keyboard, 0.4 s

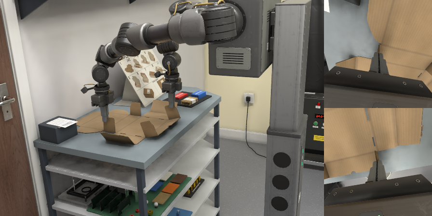R 17 548 1663, -4 100 3, 45 -1 89, 2. L -280 566 1565, 1 100 -2, 46 1 89, 2. Base. Camera 628, -2 32 95, 100 5 0

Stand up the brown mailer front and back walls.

R> a22 f1 w11 k8 l16 x2 L> x2
